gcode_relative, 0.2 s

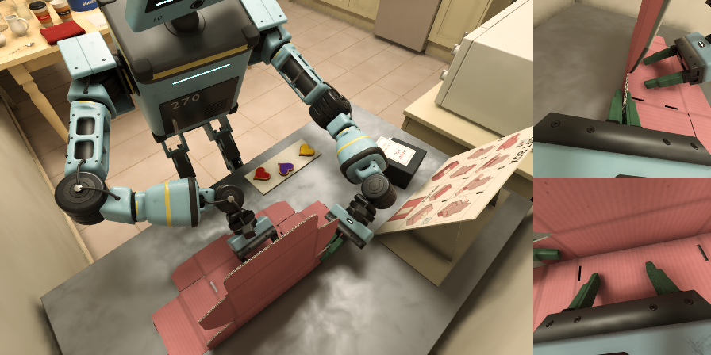R 644 -78 823, 75 11 -65, 13 -99 -3, 80. L 693 42 849, 12 -86 -49, -99 -13 -1, 3. Base. Camera 913 -232 1555, -55 31 -77, 52 85 -3

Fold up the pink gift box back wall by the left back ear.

T2 G91 G1 X-9.6 Y-1.5 Z-1.5 A7.0 B-12.2 C-5.7 S0.0
